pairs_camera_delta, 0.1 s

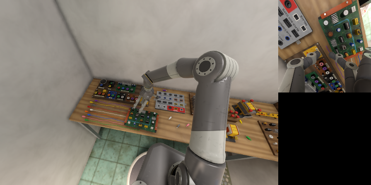R 62 76 924, -1 62 79, -67 58 -47, 26, tips 0 -26 176, 30 123 159, 0 24 178, -30 123 159. Base. Head 26 53. Camera 930, 0 -59 -80

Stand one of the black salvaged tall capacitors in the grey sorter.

position x=-63 y=+18 z=+9 rotation rx=+0.5 ry=-4.0 rz=-4.5 grip=+1 thumb thumb_x=+0 thumb_y=+0 thumb_z=+0 index index_x=+0 index_y=+2 index_z=-1 middle middle_x=+0 middle_y=+0 middle_z=+0 ring ring_x=+0 ring_y=+2 ring_z=-2 | base forward=+0 left=+0 turn_left=+0.0 | head pan=-0.1 tilt=+0.0
